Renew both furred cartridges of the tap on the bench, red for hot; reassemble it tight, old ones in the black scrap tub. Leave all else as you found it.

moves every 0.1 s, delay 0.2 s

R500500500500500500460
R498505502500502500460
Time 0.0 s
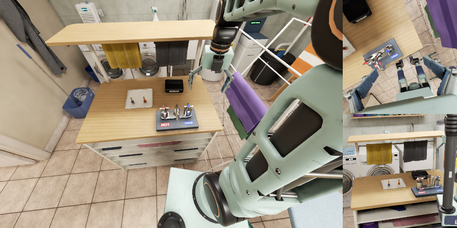C552 R539589356500600500599500486138e535498271

R494512504500506500460
R489521507500511500460
R486528510500515500460
R484533512500517500460
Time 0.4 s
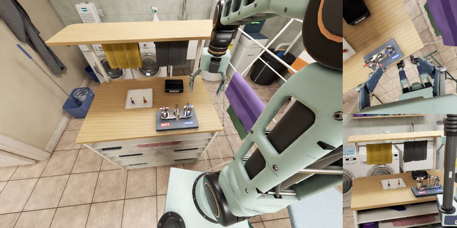C552 R538592358500600500598500480108e535498273

R482535513500517500470
R483534513501517500500
R484534512501518500500
R486529510501516500500
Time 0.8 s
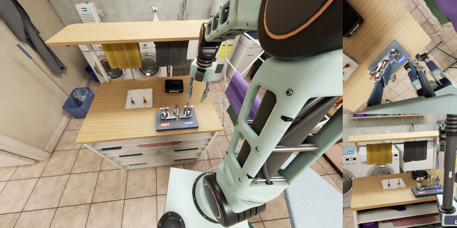C552 R531605362500600499591500459057e531500282

R488522508501511500500
R493513505501506501500
R497505502500503501500
hold
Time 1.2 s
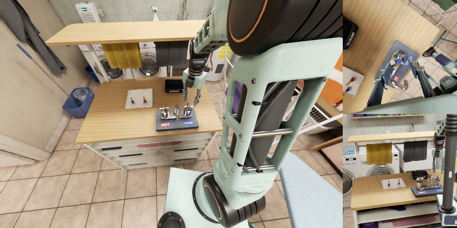C552 R525618367500600500579500438056e527504291

hold
R501502500
R501510500
R501519499501499499500
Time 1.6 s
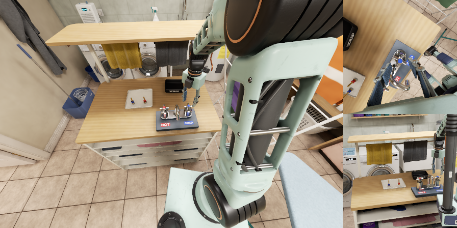C552 R524619367500600500578500437056e527504292

R501523500
R500521500500500500500
R500514500
hold
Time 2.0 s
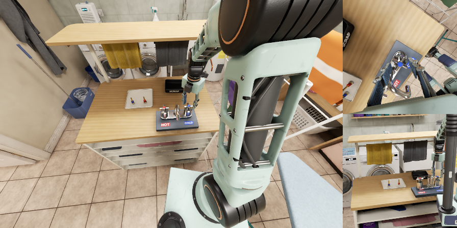C552 R525627367501600500578500438056e526506295

hold
R500499500501500500460
R500500500500500500460
R500500500500500500460
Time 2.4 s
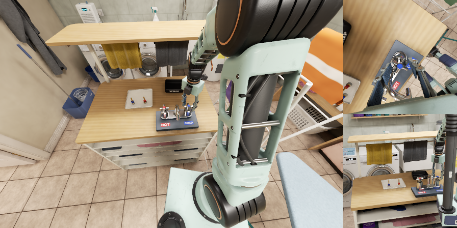C552 R525629367500600500578500438056e526507297

R500500500500500500460
R500500500500500500490
R500500501500500500490
R500500501500500500490
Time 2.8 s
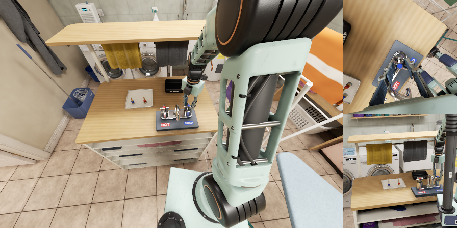C552 R525629367500600500578500437038e526507296

hold
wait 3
R501494500
R501489500
R500484500
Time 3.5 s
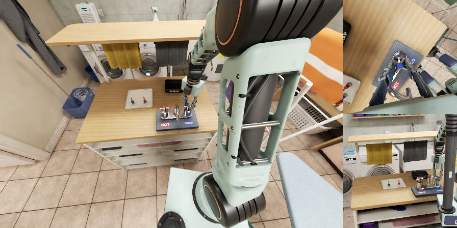C552 R525629367500600500578500437037e526507296

R500486500
R500487500
R500488499
R500492500
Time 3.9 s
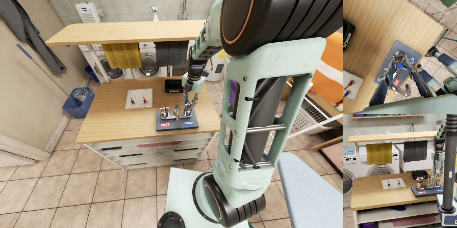C553 R525623367500600500578500437037e526505294

hold
hold
hold
R508504505
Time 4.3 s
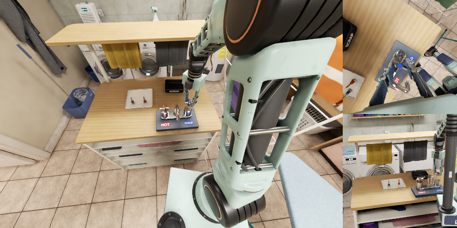C552 R525620367500600500578500437037e527504292

R518509511
R529514518
R536517523
R538521525
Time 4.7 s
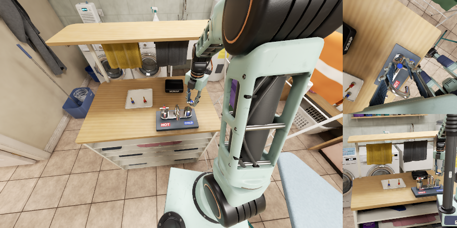C552 R530623370500600500578500437037e527506295

R536526523
R526536516
R516544510
R506541504
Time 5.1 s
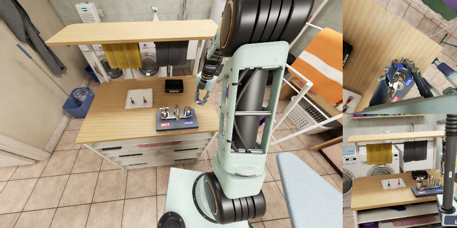C552 R546633380500600500578500437037e532513308

R501535501
R500525500
R500517500
R500508499
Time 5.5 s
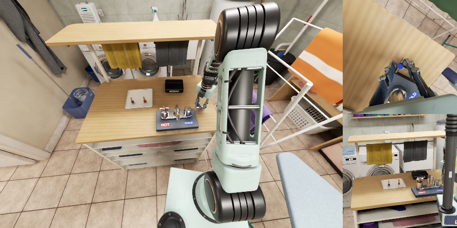C552 R548650382500600500578500437037e533521318

R500502499
hold
hold
R500500500500499500519
hold
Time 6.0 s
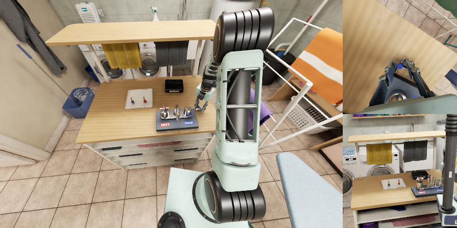C552 R548653382500600500578500437037e534523320

R500500500500500500500
hold
hold
hold
